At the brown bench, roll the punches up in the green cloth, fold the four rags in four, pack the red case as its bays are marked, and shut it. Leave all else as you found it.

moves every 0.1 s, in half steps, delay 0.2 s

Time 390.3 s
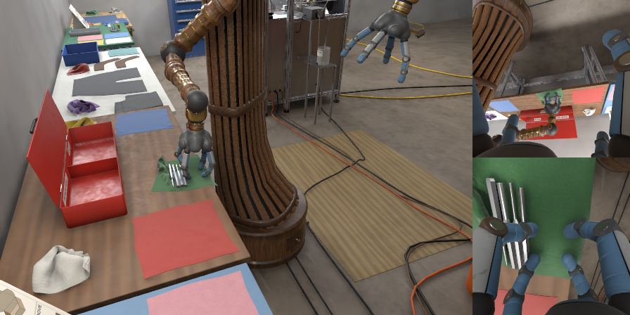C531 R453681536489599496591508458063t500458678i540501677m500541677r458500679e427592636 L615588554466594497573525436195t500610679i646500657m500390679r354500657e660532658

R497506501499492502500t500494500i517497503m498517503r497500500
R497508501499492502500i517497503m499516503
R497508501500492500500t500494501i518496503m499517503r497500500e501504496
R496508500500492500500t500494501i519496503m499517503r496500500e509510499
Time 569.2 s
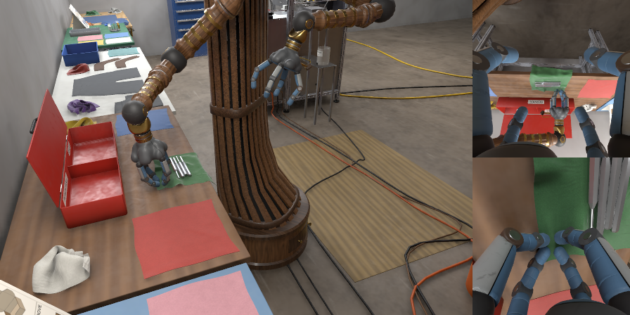C531 R422682522514599503583490445016t500484677i520500679m500519679r484501677e431596621 L531621582459590483586531459139t500580679i579500679m500421679r421500679e649556646

R497508503499500504500t500501502i495500500m500496500
R497508503499500504500t500501500i494500497m500493496r504498498
R497510503500500504500t500506496i486500491m500484491r512499493
R497510501500500506500t500511493i479500486m500477486r520499488
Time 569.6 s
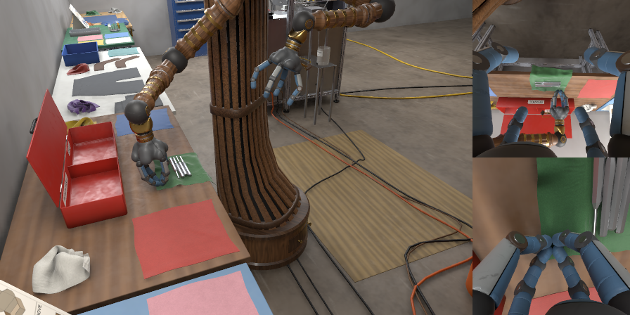C531 R421682521510599502583492445007t500488677i515500679m500515679r488502678e431596622 L531621581459590483586531459139t500580679i579500679m500421679r421500679e649556646

R497508501i481500489m500480488
hold
Ri482500489
hold
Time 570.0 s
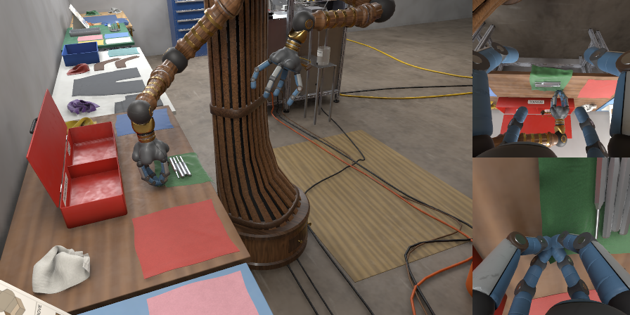C531 R420682521507600501584495445000t500491676i511500677m501511677r491501676e431597622 L531621581459590483586531459139t500580679i579500679m500421679r421500679e649556646

R499504504
R501496503499500502500
R506486502499500504500
R507476503499500504500
R509470504499500504500
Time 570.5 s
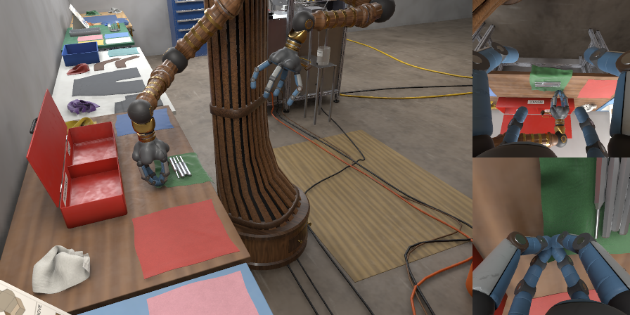C531 R421682521506600501584496445001t500490676i511500677m501511678r491501677e431597623 L531621581459590483586531459139t500580679i579500679m500421679r421500679e649556646

R513470505500498506500
R518470504499496508500t500501503i498500502m499497502r501499502
R520472503497496507500
R521472506497494507500t500503501i496501500m499495500r504499501
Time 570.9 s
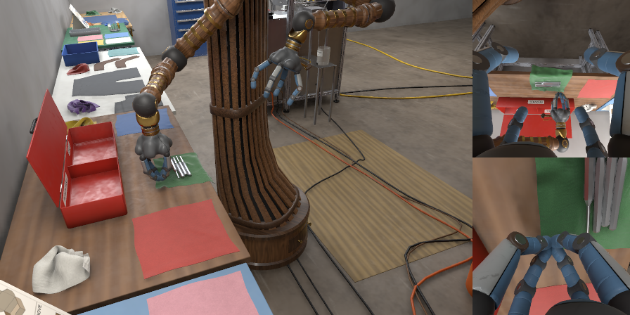C531 R423676521501600500584499446001t500490677i511499677m501511678r490501677e430595624 L531621581459590483586531459139t500580679i579500679m500421679r421500679e649556646

R521470506499494508500t500505497i492501496m499492495r507500496
R519472505499494508500t500506497i491500496m499490495r509500496
R511484504t500506497i491500496
hold
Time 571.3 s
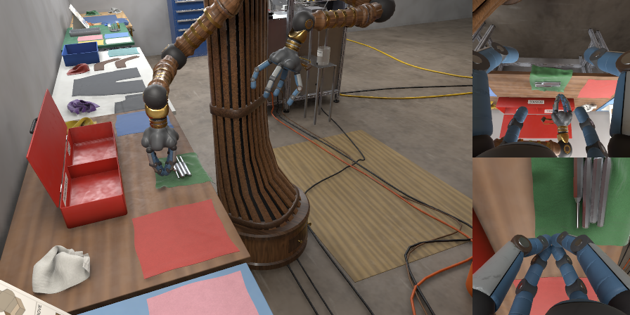C531 R428669522495600499586504450003t500489680i512500681m501511681r489500680e430594627 L531621581459590483586531459139t500580679i579500679m500421679r421500679e649556646

Ri491500495
Ri492501495m500491495r507500495
R499500504501500498500t500504497i494501496m500493496r505500496
R498500506500502494500t500502498i496501497m500496497r502500497
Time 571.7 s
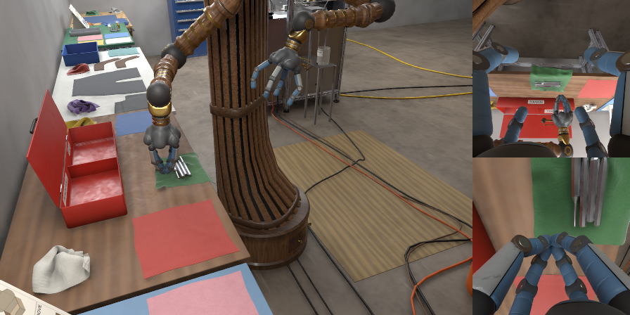C531 R428668522494600499587505451002t500489680i512500681m501511681r489501681e429594627 L531621581459590483586531459139t500580679i579500679m500421679r421500679e649556646

R496502505501502492500t500495499i504501499m500505498r495500499
R496504505502502490500t500499499i500501499m500501498r499500499
R495504507502502490500t500494500i505501499m500505499r495500500
R495502507501502492500t500497500i502500500m500502500r498500500
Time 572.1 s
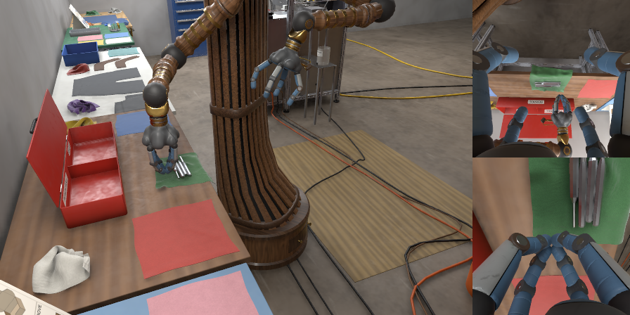C531 R428669522498600499586501450006t500487679i514500680m501513680r487501679e430594627 L531621581459590483586531459139t500580679i579500679m500421679r421500679e649556646

R496502505503502493500t500492500i507500500m500507500r493500500
R496504505503500493500t500498500i502500500m500502500r498500500
R496504505501500492500t500494500i506499500m499507500r493499500
R495502507501502492500t500499500i502499500m499503500r497499500
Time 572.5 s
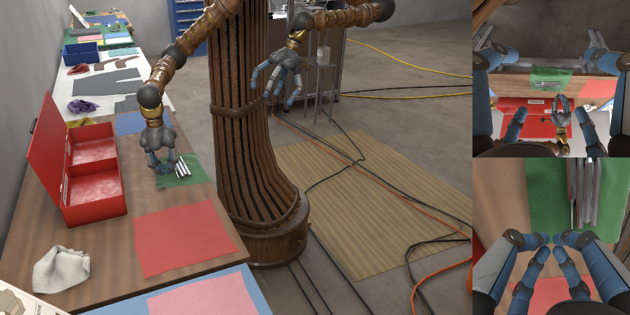C531 R428670523505600501586497449017t500481679i518501679m501518679r482501679e430594627 L531621581459590483586531459139t500580679i579500679m500421679r421500679e649556646

R495502507501502492500t500493500i508500500m500508500r492500500
R496502505502502490500t500498500i503500500m500502500r498500500
R496504505504502491500t500494500i507500500m500507500r493500500
R496504505503502493500t500498500i502500500m500502500r498500500
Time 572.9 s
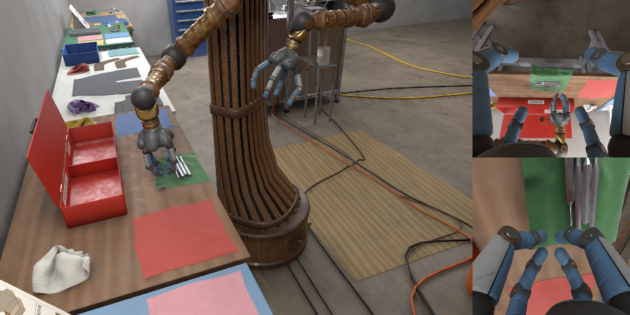C531 R427671524511599502585492448028t500476679i523500679m500523679r477500679e430594626 L531621581459590483586531459139t500580679i579500679m500421679r421500679e649556646

R496502505501502492500t500493500i507500500m500507500r493500500
R496502505501502492500t500498500i502500500m500502500r498500500
R495504507501502492500t500494500i507500500m500507500r493500500
R496504505501500492500t500498500i503500500m500503500r497500500
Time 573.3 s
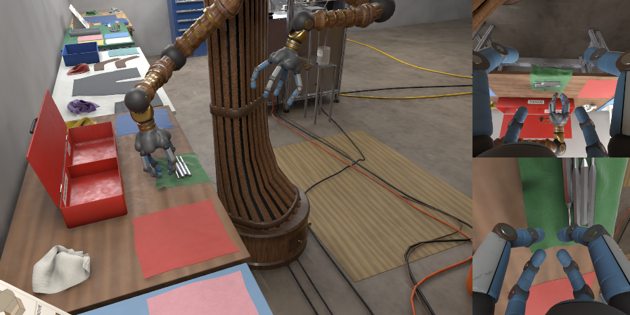C531 R426672525518598504583487446038t500471679i528500679m500528679r472500679e430594625 L531621581459590483586531459139t500580679i579500679m500421679r421500679e649556646

R496502505501500492500t500493500i508500500m500507500r493500500
R496504505503502493500t500489500i511500500m500511500r489500500
R496510505502502494500i511500500m500511500r489500500
R499518504t500494500
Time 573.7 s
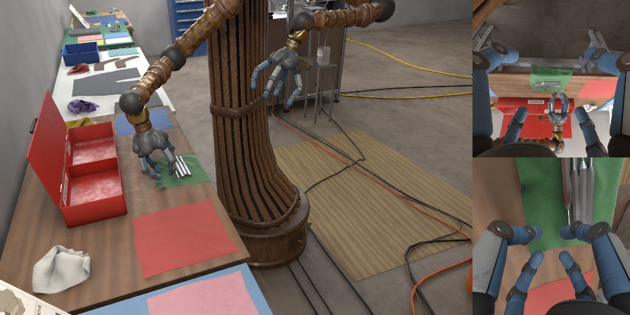C531 R426673525524597505582483445050t500465679i534500679m500534679r466500678e429594624 L531621581459590483586531459139t500580679i579500679m500421679r421500679e649556646

R501520503
R501520503t500499500
R499516502
R499512502
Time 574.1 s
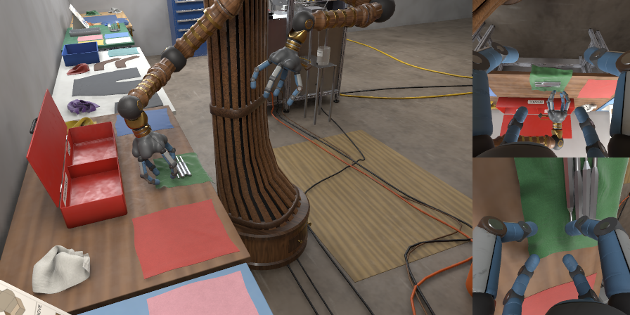C531 R426677526526597506581482445067t500457679i544500679m500544679r456500679e430595623 L531621581459590483586531459139t500580679i579500679m500421679r421500679e649556646

R499508504
R499506504t500502500i498500500m500498500r502500500
R499504502t500503499i496500499m500496499r503500499
R497504501t500506498i490500497m500490497r510500497
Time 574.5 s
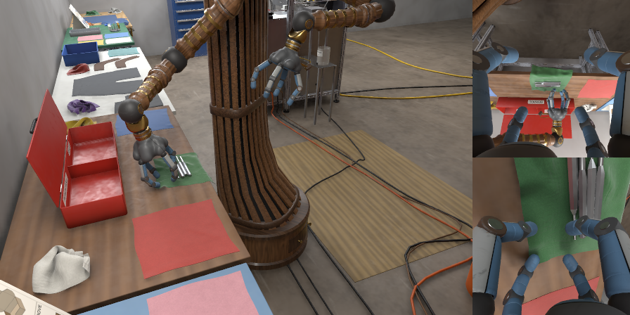C531 R426680526525597506581482445067t500457679i544500679m500544679r456500679e431596623 L531621581459590483586531459139t500580679i579500679m500421679r421500679e649556646

Rt500511496i483500494m500483494r517500494
R497502501t500512496i482500493m500482493r518500493
R497500501t500510497i486500495m500486495r514500495
R496498500t500505499i494500498m500494498r506500498
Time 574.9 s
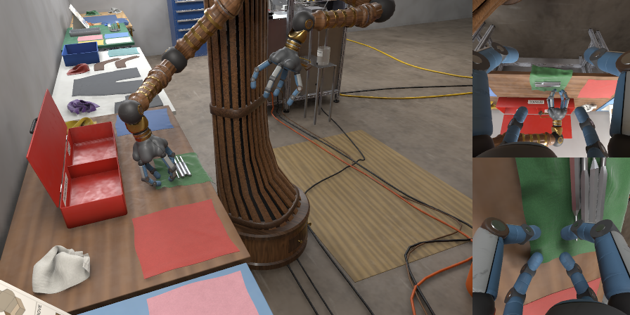C531 R425680526525597506581482445045t500466675i531500675m500531675r469500674e431596622 L531621581459590483586531459139t500580679i579500679m500421679r421500679e649556646

Rt500491505i512500507m500512507r488500507
R497500503t500492505i511500507m500511507r489500507
R497500503t500499501i502500502m500502502r498500502
R495502502t500500502i501500502m500501502r499500502
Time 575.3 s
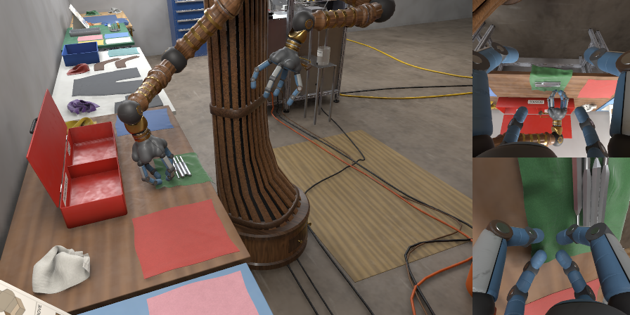C531 R425681525525597505581482445040t500468677i528500676m500528675r472500675e431596622 L531621581459590483586531459139t500580679i579500679m500421679r421500679e649556646

Rt500499501i498500500m500498500r502500500
R496502500t500504499i491500497m500491497r508500497
Rt500509496i482500492m500482492r516500493
Rt500507497i486500494m500487494r513500494
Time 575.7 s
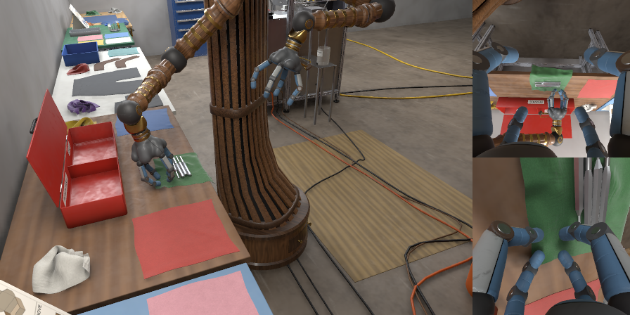C531 R424681525525597506581482445040t500470677i530500678m500530678r470500677e430596622 L531621581459590483586531459139t500580679i579500679m500421679r421500679e649556646

Rt500503499i495500498m500495498r505500498
Rt500491505i516500507m500515507r486500507
hold
Ri513500505
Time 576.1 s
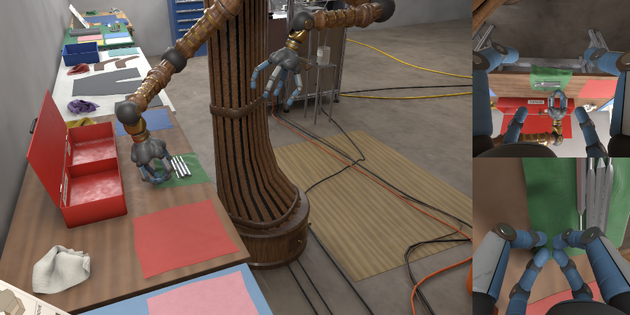C531 R424681525525597506581482445020t500477674i516500672m500516672r483500672e430596621 L531621581459590483586531459139t500580679i579500679m500421679r421500679e649556646

Rt500493503m500505502r495500502
Rt500494503r495500502
R499500504t500492503i502500500m500503500r493500502
R499496508t500491503r493500502
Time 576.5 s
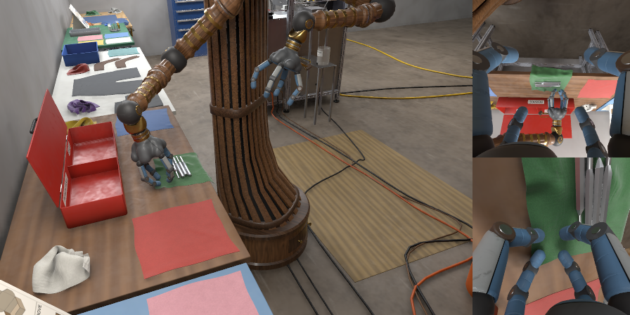C531 R424681525525597505581482445039t500472677i532500679m500531679r471500678e430596621 L531621581459590483586531459139t500580679i579500679m500421679r421500679e649556646

R500490513499500502500t500490503i502500500r493500502
R500486517t500491502i502500500m500502500r493500501
R503484516499500502500t500496500i502500500m500502500r497500499
R502488511t500500499i504500500m500504500
